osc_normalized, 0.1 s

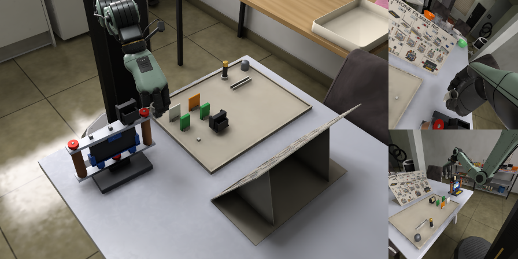R 604 193 1013, -2 1 -100, 90 44 -1, 21, tips 19 35 148, 31 74 150, 8 76 150, -13 52 67. Base. Camera 1455 265 1778, -70 3 -71, 4 100 1

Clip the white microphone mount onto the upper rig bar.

[0.014, -0.122, 0.077, 0.006, 0.001, 0.007, 0.89, 0.000, 0.000, 0.000, 0.000, 0.000, 0.000, 0.000, 0.000, 0.000, 0.000, 0.000, 0.000, 0.000, 0.000, 0.000]
